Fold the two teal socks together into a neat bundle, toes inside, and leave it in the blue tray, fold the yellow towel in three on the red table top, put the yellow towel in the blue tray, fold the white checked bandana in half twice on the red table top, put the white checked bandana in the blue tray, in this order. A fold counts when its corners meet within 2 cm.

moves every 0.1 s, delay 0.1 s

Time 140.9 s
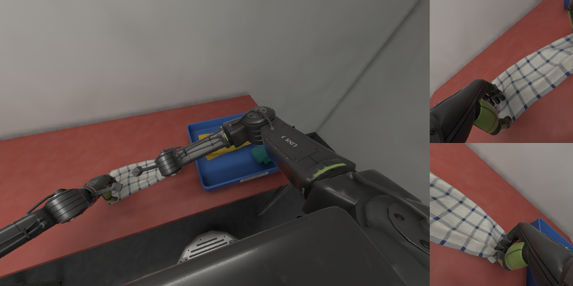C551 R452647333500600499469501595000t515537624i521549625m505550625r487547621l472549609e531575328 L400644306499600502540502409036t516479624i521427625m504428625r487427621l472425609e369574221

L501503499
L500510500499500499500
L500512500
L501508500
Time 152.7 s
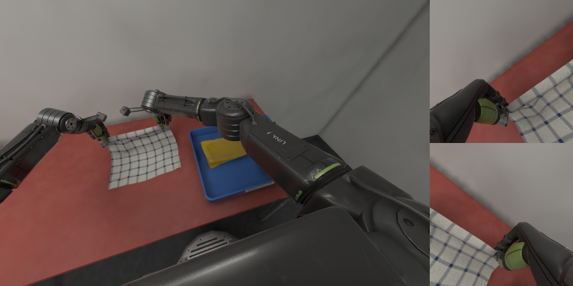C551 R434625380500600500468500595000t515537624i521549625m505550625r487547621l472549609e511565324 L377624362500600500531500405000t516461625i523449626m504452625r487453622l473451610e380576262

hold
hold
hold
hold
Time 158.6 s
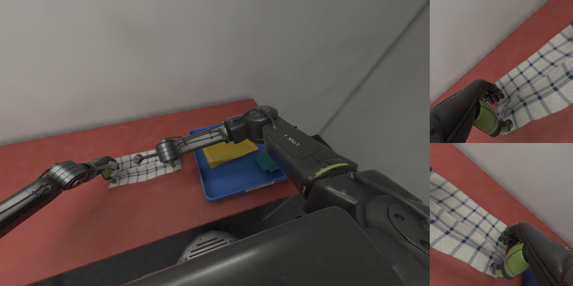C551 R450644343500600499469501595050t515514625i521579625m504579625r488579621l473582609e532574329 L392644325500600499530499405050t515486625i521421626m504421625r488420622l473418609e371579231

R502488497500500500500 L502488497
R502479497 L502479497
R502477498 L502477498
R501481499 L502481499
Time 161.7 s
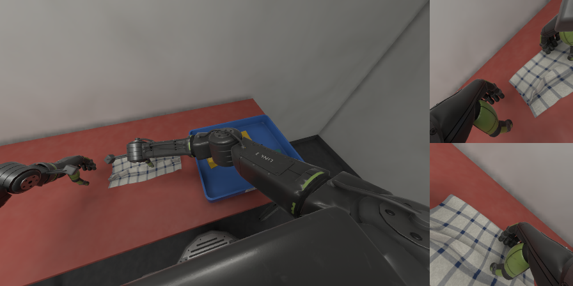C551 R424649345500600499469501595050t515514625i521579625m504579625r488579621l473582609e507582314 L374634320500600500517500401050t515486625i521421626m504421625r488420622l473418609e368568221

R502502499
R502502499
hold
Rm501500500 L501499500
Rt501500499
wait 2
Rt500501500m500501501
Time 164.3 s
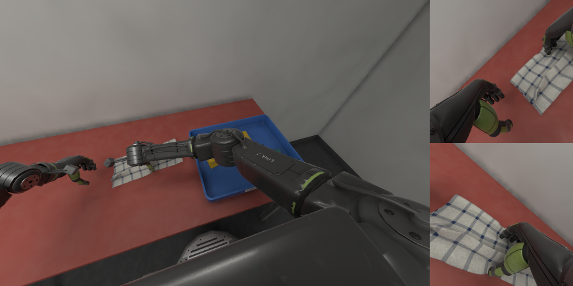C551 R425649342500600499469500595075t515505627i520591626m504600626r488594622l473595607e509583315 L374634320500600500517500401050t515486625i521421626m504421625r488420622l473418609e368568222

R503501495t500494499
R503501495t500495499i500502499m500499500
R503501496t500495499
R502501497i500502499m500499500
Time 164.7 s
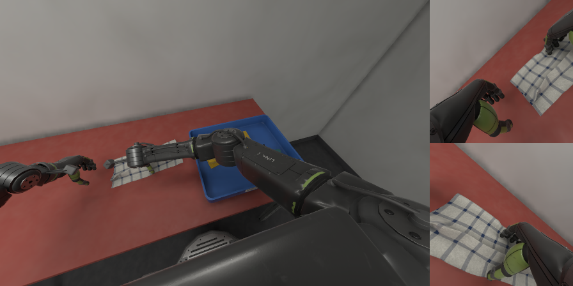C551 R425649341500600500469500595083t515499626i521593626m504601625r488594622l473591609e510583315 L374634320500600500517500401050t515486625i521421626m504421625r488420622l473418609e368568222

R502501498t500497499m500499500
hold
hold
Rr500499500l499503499
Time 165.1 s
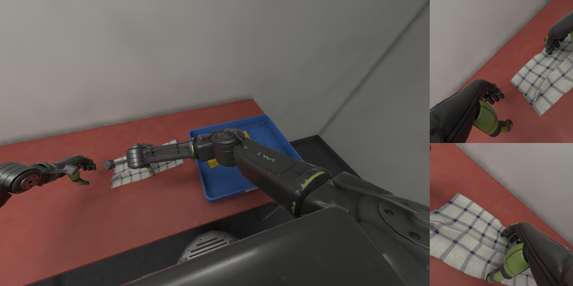C551 R425649340500600500469500595087t515496625i521595625m504602625r488593622l473591609e510583315 L374634320500600500517500401050t515486625i521421626m504421625r488420622l473418609e368568222

hold
hold
hold
R501494499e499502498
R501487499e500503499
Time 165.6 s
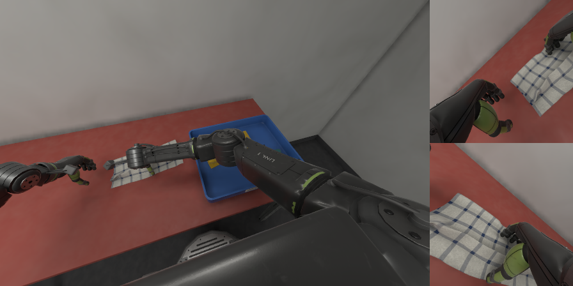C551 R425649340500600500469500595087t515496625i521595625m504601625r488593622l472593608e510584315 L374634320500600500517500401050t515486625i521421626m504421625r488420622l473418609e368568222

R502481500t500496499i500506500m500501500r500508500l500507497e500498502
R502481499
R501487499500500500500i500505500r500507500l500507497
Rr500503500
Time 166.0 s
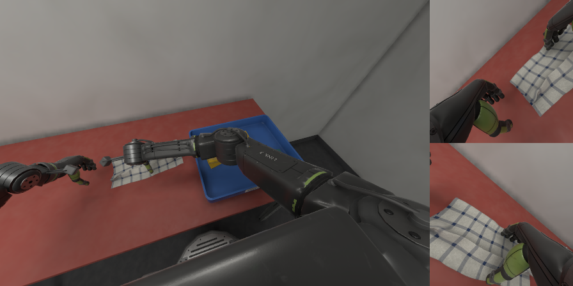C551 R426642340500600499469500595093t514493624i521601625m504601625r488600622l472599605e511582316 L374634320500600500517500401050t515486625i521421626m504421625r488420622l473418609e368568222

hold
hold
R504495503t501514500i500488500m500488500r500488500l500490504 L503498505500499500500t500495500i500505500m500505500r500505500l500505500
R507491507500499500500 L504497510500498500500
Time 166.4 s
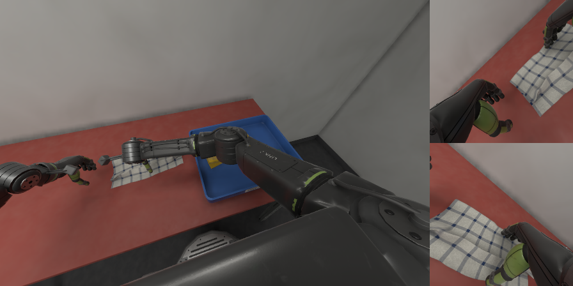C551 R426641341500600499469501595088t515495624i521598626m504599625r488599622l473597606e511582317 L374634321500600500518500402048t515485625i521422626m504422625r488421622l473419609e368569222

R509489510500498500500t500512500i500490499m500488500r500489500l500488503 L505497515500497500500t500497500i500501500m501500500
R510489512t500513500i500490500m500488500r500489500l499489500 L506497517500497501500t500493499i500503499m500501500
R511489515500498501500t500514500i500488500m500488500r500488500 L508497518500497501500t500499500i500501500
R513490517500497500500t500511500i500488500m500488500r500488500l499495498 L508498518500497500500
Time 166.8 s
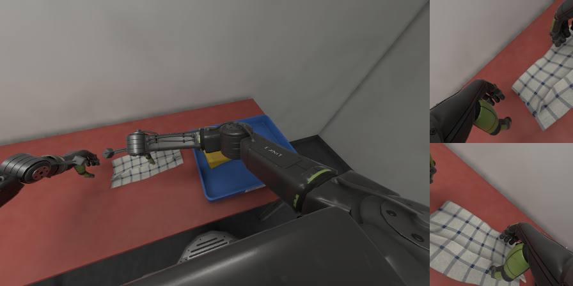C551 R430637346500600499467501594053t515514624i521582626m504582625r488582622l473579610e516580320 L376634328500600499522499402038t515478624i521426625m504424625r488425622l473423609e369572229

R514492518500497500500t500503500i500499500m499500500r500495500l500500499 L509498518500497500500
R513493519500497500500t500509499i500496500m500498500r500496500l500498500 L509498517500497500500
R512495520500497500500t500501500i500498500 L509499515500497501500t500501500
R512497521500498500500t500507499i500493499m500495499 L509499514
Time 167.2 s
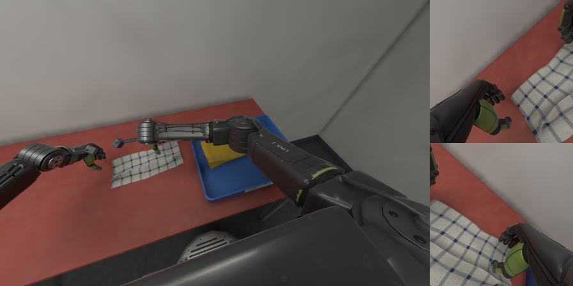C551 R435635355501600499462501593039t515522624i520576626m504577625r488575622l472577609e521578323 L380634336500600499527499404039t515480624i521426626m504425625r488425622l473423609e371576237

R511499519500498501500t500501500i500498500m500499500 L509499512500498500500
R511500518500497501500t500497500m500498500 L509499511500498500500
R510500516500497500500 L508499510
R509499515m500499500 L507500508501499500500
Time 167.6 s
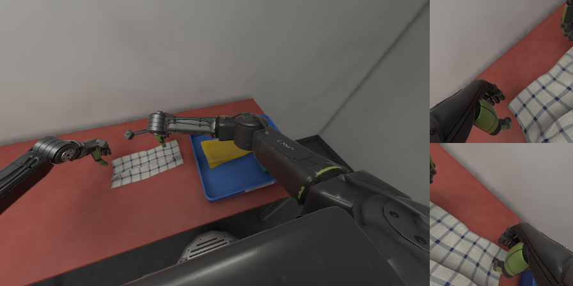C551 R439635363500600499459501591039t515520624i520574625m504575625r488575622l472577609e525578325 L383634341500600499529499404040t515481624i521426626m504425625r488425622l473423609e373578242

R508499513501499500500 L507500507500498500500
R507499511501498500500 L506499506
R506499509 L505499505
R505499506500499500500 L503499503
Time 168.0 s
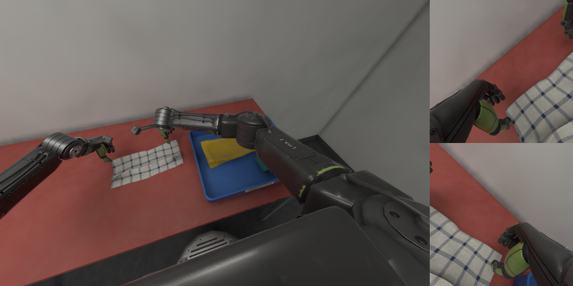C551 R441635368501600499457501590040t515519624i520574625m504574625r488575622l472577609e527577326 L385634344500600498530498405040t515481624i521426626m504425625r488425622l473423609e375579245

R504499503 L503499502
hold
R501499499
L501498499
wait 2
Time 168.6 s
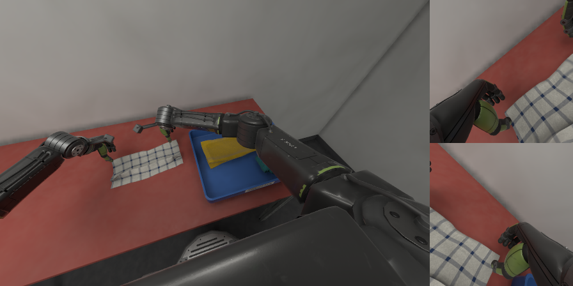C551 R442635369501600499456501590040t515519624i520574625m504574625r488575622l472577609e527577326 L385634345500600499530499405040t515481624i521426626m504425625r488425622l473423609e375579246

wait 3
R502504500 L501504501500498500500
R502513503 L500513504500495500500
R502520505499500500500 L500520506500493500500
R502522505 L500523506500493500500
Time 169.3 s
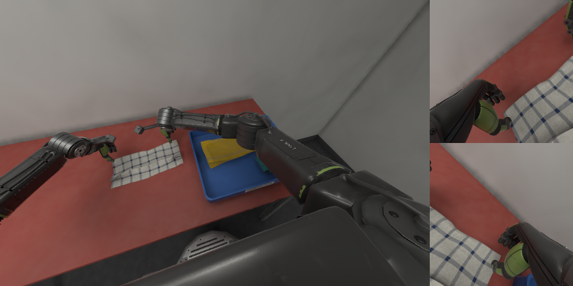C551 R442640370501600499456501590040t515519624i520574625m504574625r488575622l472577609e526580325 L385638346501600498535498406040t515481624i521426626m504425625r488425622l473423609e377582249

R501521503 L501521504501495501500
R501517501 L501516501
R502511500 L501511499500499500500
R502506499 L501506499
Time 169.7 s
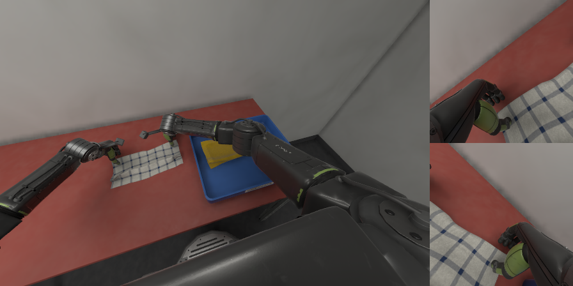C551 R442648372501600498456502590040t515519624i520574625m504574625r488575622l472577609e523583322 L385647347500600499541499409040t515481624i521426626m504425625r488425622l473423609e380586250

R502502499 L501502500
R501502499 L501503499i500499500
Ri501500500
hold
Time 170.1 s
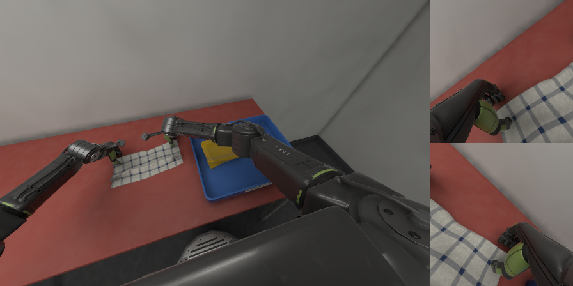C551 R442649372500600499456501590040t515519624i520574625m504574625r488575622l472577609e523584322 L385648348501600500541499409040t515481624i521427625m504425625r488425622l473423609e380586251

R501503499t500500501i501501500
Li500498500
Rt500501501
R502503499
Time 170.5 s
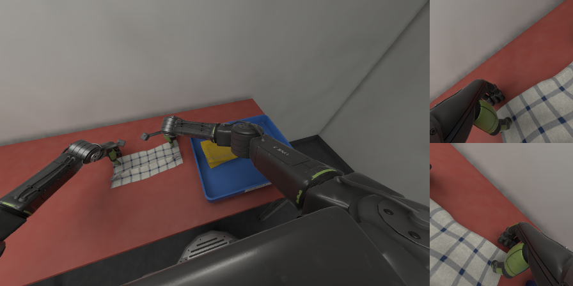C551 R441649372501600498456502590040t514519625i521574625m504574625r488575622l472577609e522584322 L385648348501600499541499409040t515481624i521426625m504425625r488425622l473423609e380586251

hold
R503503499t501506500i500495500m500495500r500495500l500495500 Lt501495500i500504500m500504500r500505500l500506500
R503502498 L502502497
R503502497t500506500i500495500m500495500r500495500l500495500 L502502496t500495500m500505500r500505500l500506500
R503502497t500506499i500495500m500495500r500494500l500495500 L502502496t500495500i500504500m500505500r500505500l500505500
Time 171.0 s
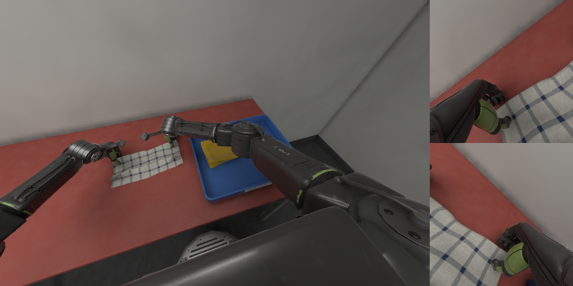C551 R442649372501600498456502590031t514523625i521570625m504570625r488570622l472572609e523584322 L385648348501600499541499409033t515477624i521429625m504429625r488430622l472428609e380586251

R503502497t501506499i500495500m500495500r500494500l500495500 L502502496i500504500m500504500r500505500l500505500
R504502497t501506500i500495500m500495500r500494500l500495500 L502503495t501496500i500504500m500505500r500505500l500505500
R503502497i500495500m500495500r500494500l500495500 L502503495t501495500i500504500m500504500r500505500l500505500
R503502497t500504500i500495500m500495500r500494500l501495500 L502502495t500495500i500504500m500505500r500505500l500505500
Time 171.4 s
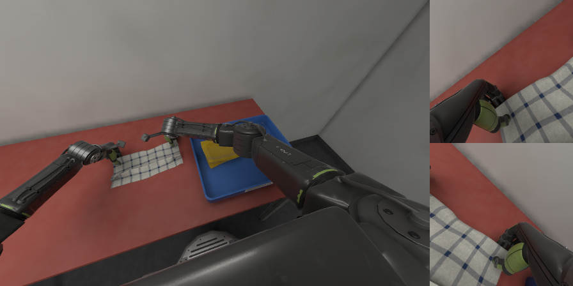C551 R442649370501600498456502590020t515529625i521564625m504563625r488563622l472565609e524584323 L385648347501600499541499409023t515473624i521434625m504435625r488436622l472435609e379586250

R503503497t500505500i500495500m500495500r500494500l501495500 L502502495t500496500i500504500m500505500r500505500l500505500
R503503496t500505500i500495500m500495500r500494500l500495500 L502502496t500496500i500504500m500505500r500506500l500505500
R504502496t500505500i500495500m500495500r500494500l500495500 L502503496t500496500i500504500m500505500r500506500l500505500
R504503497t501506500i499494500m500495500r500494500l500495500 L502503495t500496500i500505500m500505500r500506500l500505500
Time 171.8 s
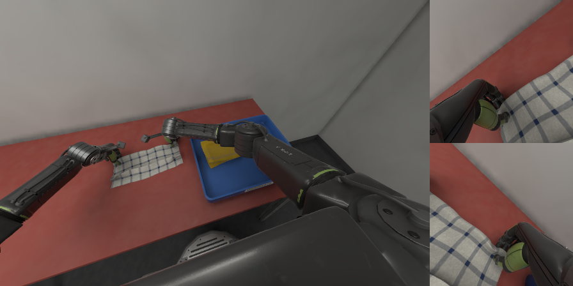C551 R443649369500600498456502590010t515533625i522559626m504558626r488555622l472559609e525585323 L386648346501600499541499409014t515468624i521438625m504440625r488443622l472441609e379586249

R503503497t500506500i499493500m500494500r500494499l500495500 L503503495t500495500i500505500m500505500r500506500l500505500
R504503496t500501499i499492499m500494499r500494499l500495500 L502503495t501495500i500506500m500506500r500506500l500505500
R504503495t500501499i500489497m500494499l500495500 L502503495t501494500i500507500m500506500r500506500l501505500
R504503496i500494498m500494499l500495500 L502503494t501493499i500507499m500507499l501505500
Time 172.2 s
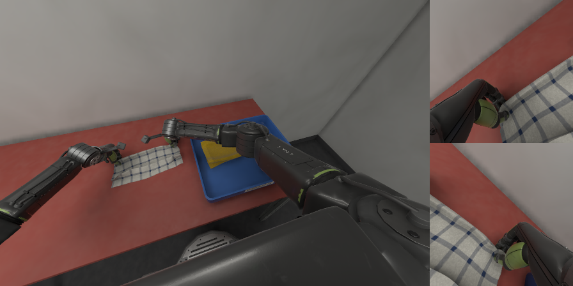C551 R443649368500600498456501590006t514533625i521556627m504552626r488548621l472553609e527585323 L387648345501600500541499409008t515466625i521442626m504444626r487451622l472447609e379586248

R504503497m500494500 L502503494t500497499i500508499m500508499
Rt501507498i499494498m500499499 Li500508499m500508499
Rt502515496i499489497m500498498 Li500507499
R503503499t503522493i498485495m501496497 Lt500494499i499504499m501502499
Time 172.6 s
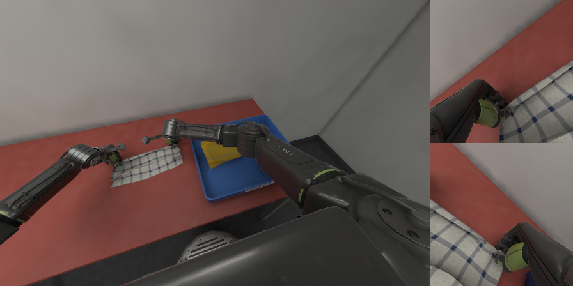C551 R444649368500600498456502590003t514534624i522554627m504551626r488547621l472549609e527585323 L387648344501600499541499409001t515466625i521448626m503452626r488453622l473451609e378586247

Rt503522492i498484494 Lt501485496i499507497m501503498
Rt503520493m501494497 Lt502477493i499510496m501505497
Lt502476491i499513495m500506497
Rm500493497
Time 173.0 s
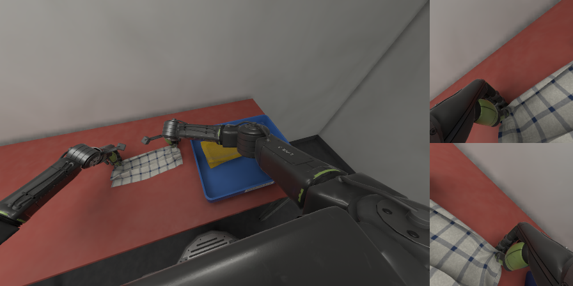C551 R444649368500600498456502590000t514537624i520552626m505552626r488547621l472549609e527585323 L387648344501600499541499409000t516463625i522447626m504452626r488453622l473451609e378586247

Lt501477491
Lm501506497
hold
R503497498 L501497497
R504482495 L503483494
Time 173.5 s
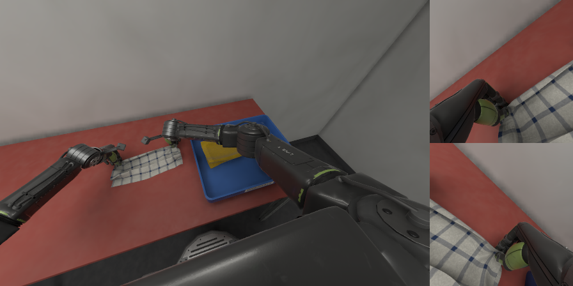C551 R444649367501600498456502590000t514537624i520551626m504552626r488547621l472549609e527585323 L387648343501600499541499409000t516462625i522448626m503453625r488453622l473451609e378586247

R505466491 L504467490
R505456486 L506456487
R506454481e510482510 L507454483
R507457476500501500500e509482509 L508457478500501501500
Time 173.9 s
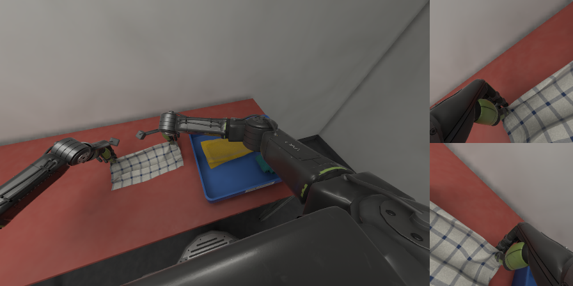C551 R446632361500600499457501590000t514537624i520551626m504552626r488547621l472549609e534579327 L389631338501600499541499409000t516461625i522448626m503452625r488453622l473451609e374580242

R507462470500502500500 L508462473
R508468464500503499500 L509468468500502500500
R510474460500503499500 L509474464500503500500
R511480456500503500500 L510480461499503500500
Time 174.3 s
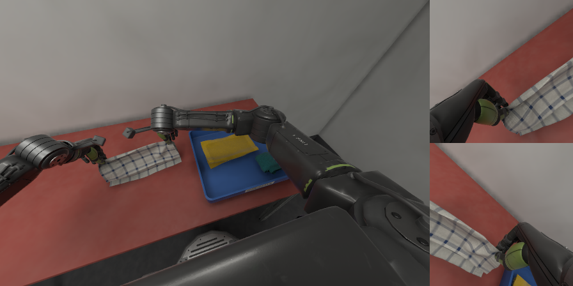C551 R449618347501600500460501592000t513537624i520551626m504552626r488547621l472549609e537575329 L392617324499600500538500408000t516461625i522448626m503452625r488453622l473451609e369572231

R511484454499504500500e498499500 L511483459499503499500
R511486453499504499500e492499499 L511485459499503499500
R510486453499504499500e488499498 L510485459499503500500
R510487455499504500500e486489500 L510486460500503500500
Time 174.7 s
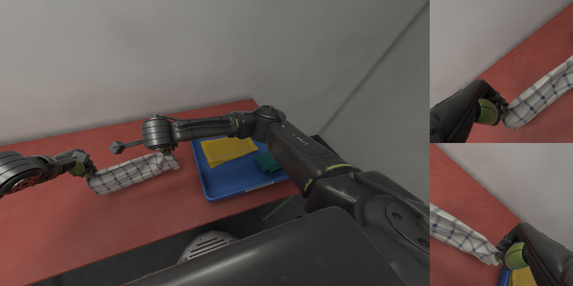C551 R454612327500600500466501594000t513537624i520551626m504552626r488547621l472549609e535575329 L396611307499600499534499406000t516461625i522448626m503452625r488453622l473451609e367563216

R509488458499503500500e486478503 L509487464500503500500
R508490465500502499500e485478502 L508489470
R506493476500502499500e488483501 L506492480499501499500
R504496488e493491500 L503496490
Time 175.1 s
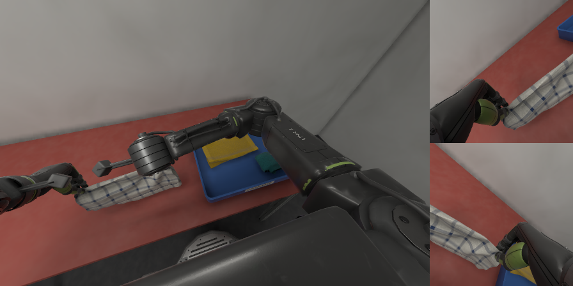C551 R457607313500600500469500595000t513537624i520551626m504552626r488547621l472549609e529567330 L399606294500600499531499405000t516461625i522448626m503452625r488453622l473451609e368553205

Ri500487495e498497500
R501500500499500500500
hold
R501499499t503520492m501492496
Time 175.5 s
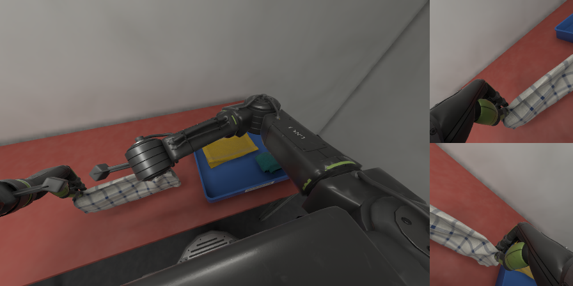C551 R457608313501600499470501595000t514537624i522551626m504552626r488547621l472549609e529566330 L399607293500600499531499405000t516461625i522448626m503452625r488453622l473451609e368552203

Rt503521492i498487495m501491496
hold
hold
hold
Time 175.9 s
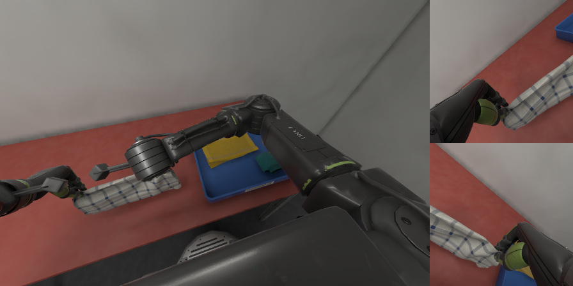C551 R457607312501600499470501595000t515537624i524550626m505552627r488547621l472549609e529566330 L399607293500600499531499405000t516461625i522448626m503452625r488453622l473451609e368552203

Ri496488495
hold
hold
Ri498487495
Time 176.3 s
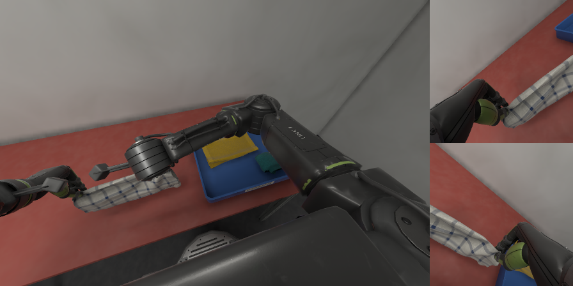C551 R457607312501600499470501595000t514537624i521550625m505552627r488547621l472549609e529566330 L399607293500600499531499405000t516461625i522448626m503452625r488453622l473451609e368552203

hold
hold
hold
hold
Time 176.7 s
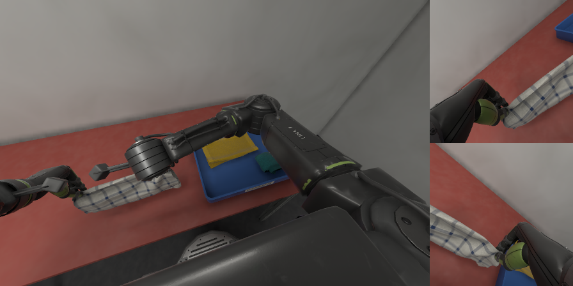C551 R457607312501600499470501595000t513537624i519550626m505552627r488547621l472549609e529566330 L399607293500600499531499405000t516461625i522448626m503452625r488453622l473451609e368552203

hold
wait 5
R501511500e500495501 L501510501
R500523502e501496501 L500522504501501500500
R498527508e504503501 L498526509
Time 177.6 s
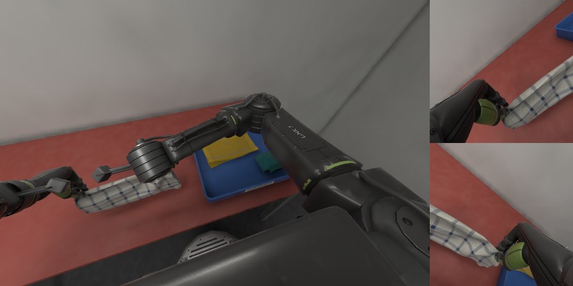C551 R457612313501600499470501595000t513537624i519550626m505552627r488547621l472549609e529565331 L399611294500600499531499405000t516461625i522448626m503452625r488453622l473451609e368554205

R496524515499499501500 L495523514
R495520520 L494520520
R494516523500500500500 L494516524
R493512525e502510498 L494512525
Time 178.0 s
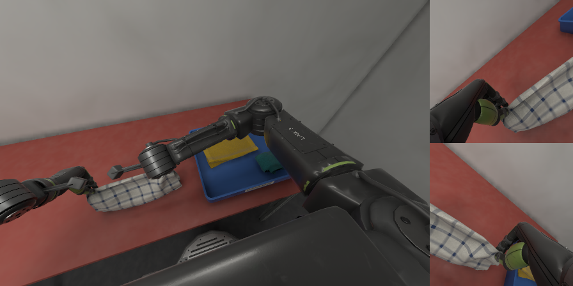C551 R454622321501600498469502595000t513537624i519550626m505552627r488547621l472549609e532568330 L396621303501600499530499405000t516461625i522448626m503452625r488453622l473451609e367561212

R493510526 L492509526
R493509527 L492508527
R492509527 L492509527
R493511526 L493511526e503514522
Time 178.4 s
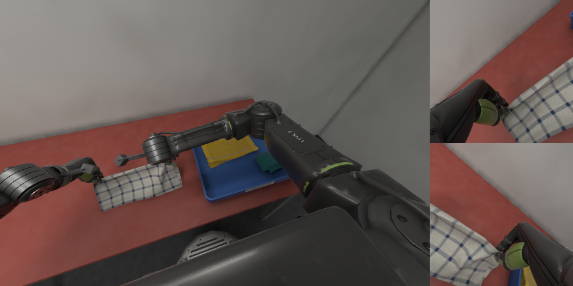C551 R450627333501600498469502595000t513537624i519550626m505552627r488547621l472549609e533571330 L392626315501600499530499405000t516461625i522448626m503452625r488453622l473451609e368569221

R493514524 L493514524e503511521
R494516523 L493515523
R494517522 L493517522
R494519522 L494519521
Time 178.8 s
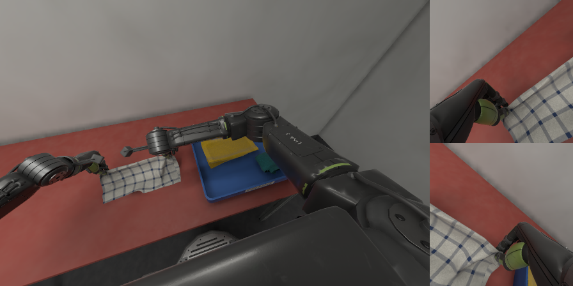C551 R447634344501600498469502595000t513537624i519550626m505552627r488547621l472549609e531574328 L389633325501600499530499405000t516461625i522448626m503452625r488453622l473451609e370575230

R494520521e491507495 L494520520
R494520520e490506495 L494519520
R495519520e489507494 L495519520
R496516519e490507494 L495515519
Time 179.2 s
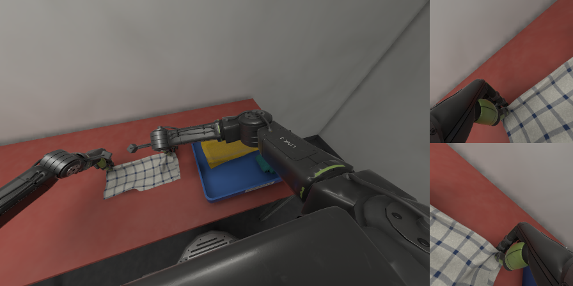C551 R444644353501600498469502595000t513537624i519550626m505552627r488547621l472549609e527577326 L386642335501600499530499405000t516461625i522448626m503452625r488453622l473451609e373580237

R495509517e490504495 L495509518
R498504510e493502497 L498504510
hold
R501498499501500501500 L501498499
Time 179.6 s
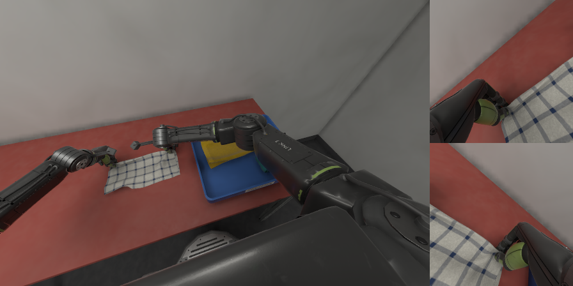C551 R442647358501600498469502595000t513537624i519550626m505552627r488547621l472549609e525578325 L384645340500600499530499405000t516461625i522448626m503452625r488453622l473451609e375582241

hold
hold
R503485494499500500500 L503485495499500500500
R505470489498500499500 L505470489498500500500
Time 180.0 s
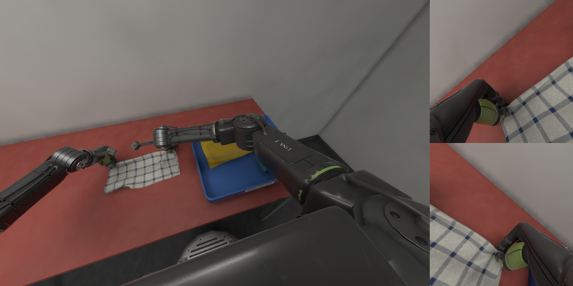C551 R442645357500600498469502595000t513537624i519550626m505552627r488547621l472549609e526577325 L385643339501600499530499405000t516461625i522448626m503452625r488453622l473451609e375582241

R506459485498501499500 L506459485498500500500
R507457482497501499500e506479508 L507457482497500499500
R507457478497500499500e506479507 L508458479497500499500
R509460474497500499500e506481506 L510462474496499499500
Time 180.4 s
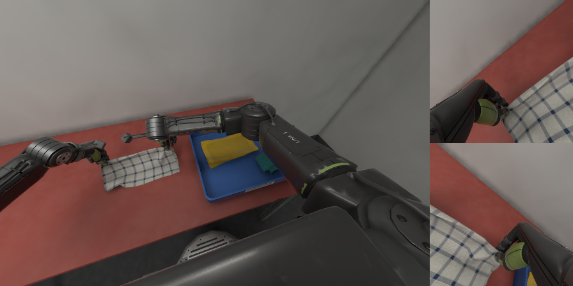C551 R445627349502600495470506595000t513537624i519550626m505552627r488547621l472549609e529569329 L387626331501600495530495405000t516461625i522448626m503452625r488453622l473451609e370574236

R511466469497500499500e506484505 L511466469496499499500
R513471464496500499500e506487504 L513470465497500499500
R514477460496500499500 L514477460497500499500
R514482458497500498500 L515482458496500499500
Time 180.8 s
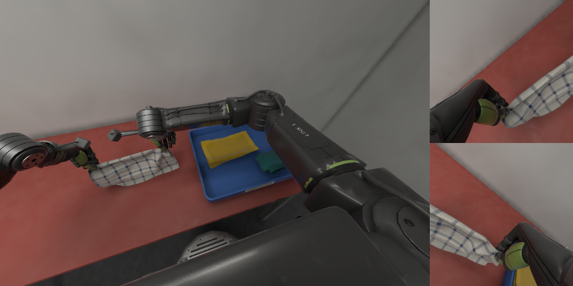C551 R450614334502599490470510595000t513537624i519550626m505552627r488547621l472549609e532563331 L392613316502600491531491405000t516461625i522448626m503452625r488453622l473451609e367566226

R514485457497500498500 L515485457496500499500
R514487457497500499500 L515486457497500498500
R514487458496500499500e495491500 L515487458497500498500
R513488460e492481500 L515488461497500499500
